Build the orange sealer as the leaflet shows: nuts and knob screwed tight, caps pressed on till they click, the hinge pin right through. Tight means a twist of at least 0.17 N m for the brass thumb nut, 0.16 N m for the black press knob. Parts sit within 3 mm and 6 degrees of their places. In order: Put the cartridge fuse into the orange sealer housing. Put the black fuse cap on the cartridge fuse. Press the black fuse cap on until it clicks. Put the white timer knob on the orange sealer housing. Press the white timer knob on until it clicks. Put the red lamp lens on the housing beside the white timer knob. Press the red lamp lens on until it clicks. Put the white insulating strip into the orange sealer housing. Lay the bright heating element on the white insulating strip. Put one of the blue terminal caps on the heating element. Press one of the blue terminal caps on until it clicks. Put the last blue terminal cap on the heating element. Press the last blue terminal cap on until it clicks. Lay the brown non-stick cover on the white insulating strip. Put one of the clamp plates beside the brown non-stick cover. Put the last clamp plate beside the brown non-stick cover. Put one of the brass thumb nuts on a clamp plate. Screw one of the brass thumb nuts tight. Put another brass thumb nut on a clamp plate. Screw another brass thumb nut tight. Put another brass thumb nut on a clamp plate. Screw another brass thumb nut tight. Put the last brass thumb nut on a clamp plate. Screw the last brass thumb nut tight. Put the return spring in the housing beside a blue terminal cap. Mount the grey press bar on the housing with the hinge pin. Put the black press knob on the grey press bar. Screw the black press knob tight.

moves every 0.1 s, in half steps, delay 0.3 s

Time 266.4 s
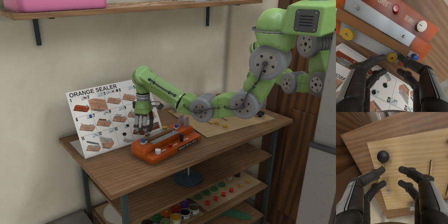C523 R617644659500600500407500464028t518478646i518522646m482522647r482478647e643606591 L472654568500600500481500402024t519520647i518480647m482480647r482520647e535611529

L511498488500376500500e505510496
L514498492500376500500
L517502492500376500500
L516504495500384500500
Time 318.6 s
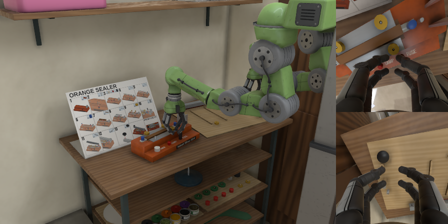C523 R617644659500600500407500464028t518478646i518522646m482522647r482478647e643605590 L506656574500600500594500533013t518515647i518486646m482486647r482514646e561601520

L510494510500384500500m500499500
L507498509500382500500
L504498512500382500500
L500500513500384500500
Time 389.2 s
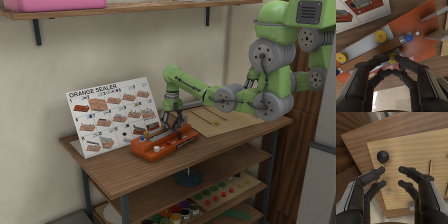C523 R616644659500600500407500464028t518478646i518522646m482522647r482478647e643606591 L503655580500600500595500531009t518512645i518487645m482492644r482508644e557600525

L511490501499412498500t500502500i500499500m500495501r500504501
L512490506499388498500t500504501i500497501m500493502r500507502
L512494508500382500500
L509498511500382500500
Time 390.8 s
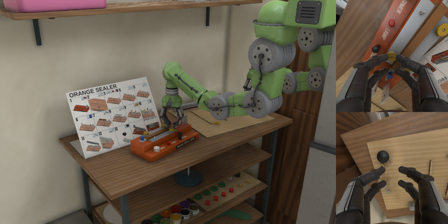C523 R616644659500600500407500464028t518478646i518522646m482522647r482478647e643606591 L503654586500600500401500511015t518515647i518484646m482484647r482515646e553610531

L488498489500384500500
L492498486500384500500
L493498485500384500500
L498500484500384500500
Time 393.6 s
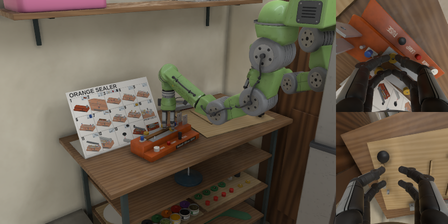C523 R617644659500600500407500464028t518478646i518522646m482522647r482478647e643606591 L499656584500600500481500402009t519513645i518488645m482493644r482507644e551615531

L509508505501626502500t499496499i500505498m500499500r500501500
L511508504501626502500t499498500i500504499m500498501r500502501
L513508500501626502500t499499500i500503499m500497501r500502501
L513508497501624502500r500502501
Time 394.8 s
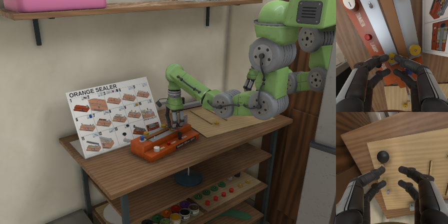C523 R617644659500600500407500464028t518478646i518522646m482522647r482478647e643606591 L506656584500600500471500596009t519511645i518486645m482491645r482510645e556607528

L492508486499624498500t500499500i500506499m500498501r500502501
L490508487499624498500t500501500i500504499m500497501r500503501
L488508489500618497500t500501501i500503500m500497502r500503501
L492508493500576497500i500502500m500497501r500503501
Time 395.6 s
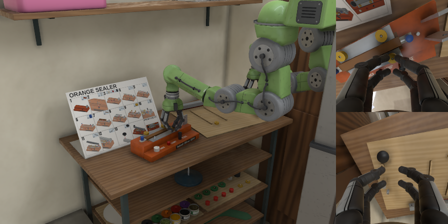C523 R616644659500600500407500464028t518478646i518522646m482522647r482478647e643606591 L503656580500600501595500532009t518512645i518487645m482490645r482510645e557600525

L507500499499454498500t500501500i500501500
L511492504499412498500t500503501i500499501m500496501r500504502
L512490506500388500500t500504501i500497501m500495502r500505502
L512492508500382500500m500495501
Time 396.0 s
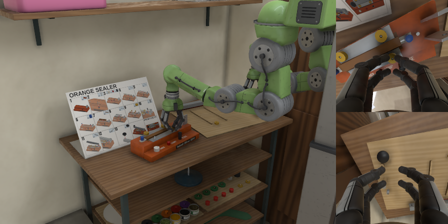C523 R616644659500600500407500464028t518478646i518522646m482522647r482478647e643606591 L504655580500600500593500536009t518512646i518487645m482490645r482510645e557600525

L509496508500382500500
L504498512500384500500
L500500513500384500500
L497500512500384500500
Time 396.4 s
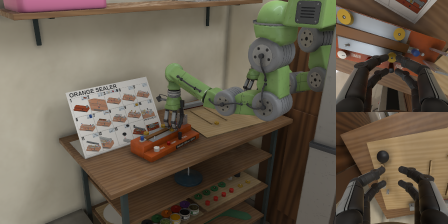C523 R616644659500600500407500464028t518478646i518522646m482522647r482478647e643606591 L506654581500600500540500592014t518515647i518485646m482485646r482515647e558603525

L496500511500384500500
L495498509500384500500
L492498509500384500500
L489498506500384500500
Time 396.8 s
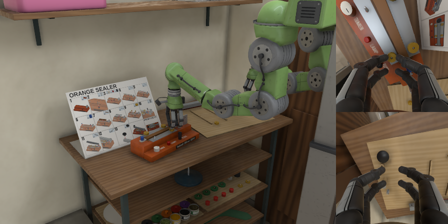C523 R616644659500600500407500464028t518478646i518522646m482522647r482478647e643606591 L506654584500600500459500591015t518515647i518484646m482484646r482515647e556607528

L487500503500384500500
L486498501500384500500
L488498497500384500500
L488498494500384500500
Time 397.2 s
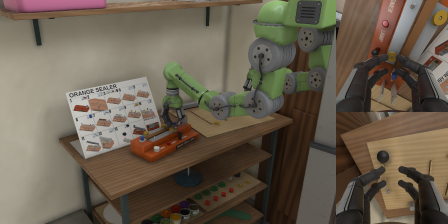C523 R616644659500600500407500464028t518478646i518522646m482522647r482478647e643606591 L503654586500600500405500531015t518515647i518484646m482484646r482515647e554610530

L488500492500384500500
L488498489500384500500
L492500486500384500500
L494500487500384500500
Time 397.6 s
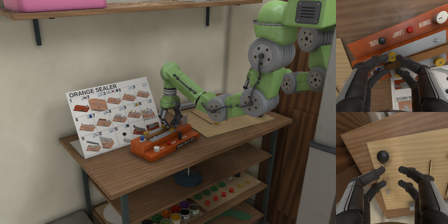C523 R616644659500600500407500464028t518478646i518522646m482522647r482478647e643606591 L501654586500600500413500450015t518515647i518484646m482484646r482515647e552612532

L498498484500384500500
L500498484500384500500
L505500483500384500500
L506500485500384500500
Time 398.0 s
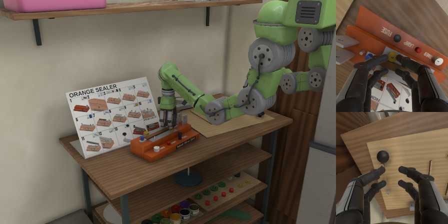C523 R616644659500600500407500464028t518478646i518522646m482522647r482478647e643606591 L499654584500600500479500402015t518515647i518484646m482484646r482515647e550615532

L507498487500384500500
L511498488500384500500
L513500490500384500500
L515504493500392500500
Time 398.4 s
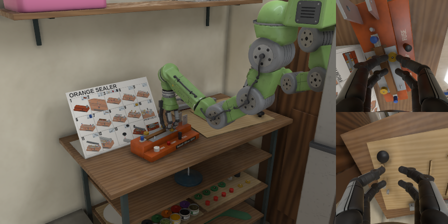C523 R616644659500600500407500464028t518478646i518522646m482522647r482478647e643606591 L499654581500600500559500419015t518515647i518484646m482484646r482515647e551619530

L509502495500432500500
L505500496500472500500
Le502476496
L502500499
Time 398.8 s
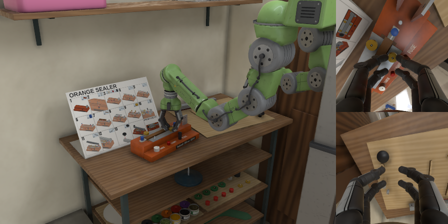C523 R616644659500600500407500464028t518478646i518522646m482522647r482478647e643606591 L502655579500600500599500484015t518515647i518484646m482484646r482515647e553620529

Le500476497
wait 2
L499504498500512500500t500499500i500502500m500502500r500499500
L497510500500530500500t500496499i500505499m500505499r500494498
L493510501500568500500t500491496i500513495m500512495r500486494
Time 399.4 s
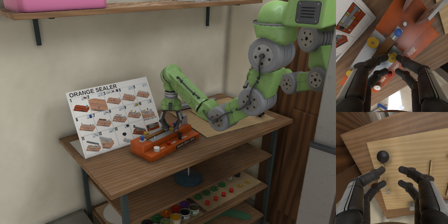C523 R616644659500600500407500464028t518478646i518522646m482522647r482478647e643606591 L502655579500600500599500490015t518515647i518484646m482484646r482515647e553621528

L488506502500602500500t500491497r500487495
L488506504500620500500t500495499i500506498m500504499r500496499
L489508506498624501500t500496499i500506498m500501500r500499500
L491508507498626501500t500494498i500507497m500502499r500498499
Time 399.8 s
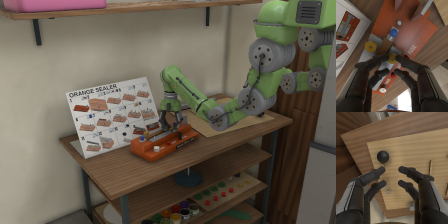C523 R617644659500600500407500464028t518478646i518522646m482522647r482478647e643606591 L501656580500600500594500466011t518514646i518487646m482489645r482510645e552620529

L493508511498626501500i500508497m500504499r500497499
L496508511498624501500t499496499i500506498m500501500r500499500
L499508511501624502500t499497499i500504499m500499501r500501501
L503508510501626502500i500503500m500498501r500502501
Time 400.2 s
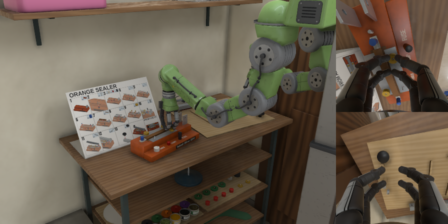C523 R617644659500600500407500464028t518478646i518522646m482522647r482478647e643606591 L499656582500600500535500406008t519512646i518488645m482492644r482506644e551617530

L505508509501626502500t499498500i500501500m500497501r500503501
L506508508501624502500t499499500i500501500m500496501r500503501
L509508505501624502500t499500500i500499500r500504501
L512508503501626502500m500497501
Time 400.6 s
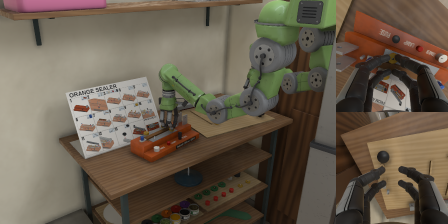C523 R617644658500600500407500464028t518478646i518522646m482522647r482478647e643606591 L500656585501600500449500414008t519512645i518488645m482491644r482507644e551614532

L516508500501626502500t499502501
L515508496500626500500t499499500i500506499m500503499r500497499
L515508493500626500500t500496499i500511497m500508497r500491497
L513508490500626500500t500494498i500514495m500511495r500489495
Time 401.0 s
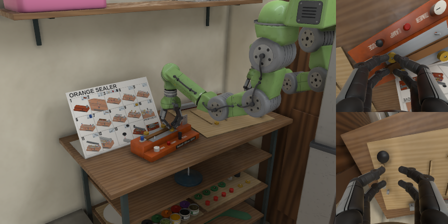C523 R617644659500600500407500464028t518478646i518522646m482522647r482478647e643606591 L502656586500600500401500485009t519511645i518486645m482488645r482511645e552611531

L512508486502626499500t500495499i500513496m500507497r500493497
L508508484502626499500t500498499i500510497m500502499r500499499
L505508483502618499500t500499500i500507498m500499501r500501501
L501508489500576500500t500501500i500505499m500497501r500503501
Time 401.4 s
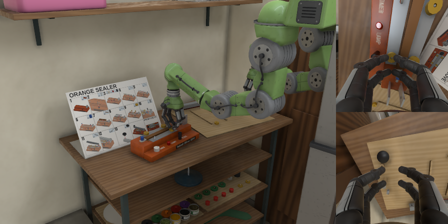C523 R617644659500600500407500464028t518478646i518522646m482522647r482478647e643606591 L505656586500600499426500567009t519510645i518485646m482492644r482505644e555608530

L499508493500532500500i500504499m500496501r500503501
Lt500502501i500503500m500496501r500504501
Lt500502501i500502500
Lt500501501i500504500m500499501r500501501
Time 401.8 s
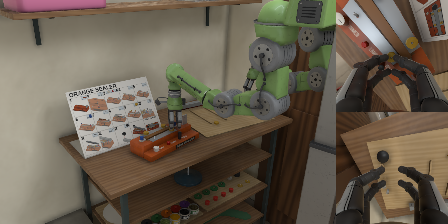C523 R617644658500600500407500464028t518478646i518522646m482522647r482478647e643606591 L506656583499600500492500600009t518510645i518485646m482491644r482507644e557606527

L499500498500494497500t500504501i500501500m500498501r500503501
L497492500500482497500t500508502i500496501m500494501r500508501
L497492505502446496500t500511502i500493501m500491501r500511501
L496492508504412492500t500508501i500493501
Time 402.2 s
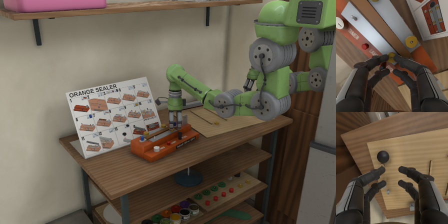C523 R617644659500600500407500464028t518478646i518522646m482522647r482478647e643606591 L506656583499600500495500600009t518510645i518486646m482488645r482510645e557606527

L496496508507392489500
L493496508508388491500
L491498505509388493500m500499500
L490498503511388494500i500499500
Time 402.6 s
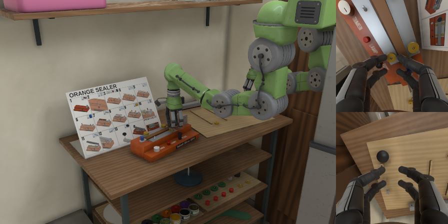C523 R616644659500600500407500464028t518478646i518522646m482522647r482478647e643606591 L505655585503600501461500592023t518520647i518481647m482481646r482519646e556607528

L488498502512388496500
L489498499513388497500
L489496496513388500500
L489498493511388504500
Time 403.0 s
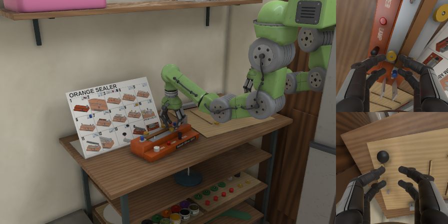C523 R616644659500600500407500464028t518478646i518522646m482522647r482478647e643606591 L503654586503599511406499535027t518521647i518479647m482479647r482521647e554612527

L491498492509388505500
L493498491511388507500
L494498489507388509500
L497500490506396511500
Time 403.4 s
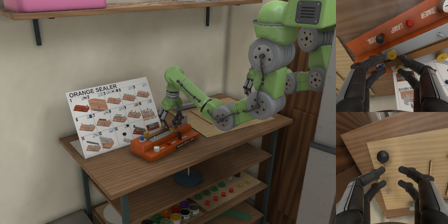C523 R616644659500600500407500464028t518478646i518522646m482522647r482478647e643606591 L501654586491598518410499457027t518521647i518478647m482478647r482521647e558619524

L499504493503432508500
L501512494
L500514497500496500500
L500512497
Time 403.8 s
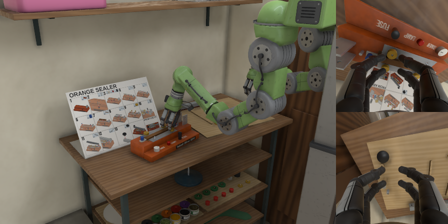C523 R616644659500600500407500464028t518478646i518522646m482522647r482478647e643606591 L499654584473596509467500406027t518521647i518478647m482478647r482521647e561622524

Le503480498
hold
hold
hold
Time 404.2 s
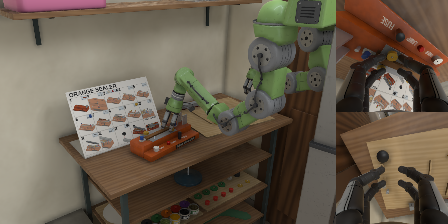C523 R616644659500600500407500464028t518478646i518522646m482522647r482478647e643606591 L499656584471596506478500402027t518521647i518478647m482478647r482521647e562623524

Lt500495500i500505500m500505500r500495500
L502500496
Lt500495500i500505500
Lt500500499i500501500m500505500r500495500e502484499
L502500499m500505500r500495500
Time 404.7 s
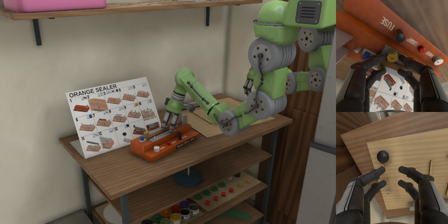C523 R616644659500600500407500464028t518478646i518522646m482522647r482478647e643606591 L499656584471596506478500402026t518521647i518479647m482479646r482521647e562623524

Lm500505500r500495500
Lm500505500r500495500
Lm500505500r500495500
Lt500500501m500505500r500495500
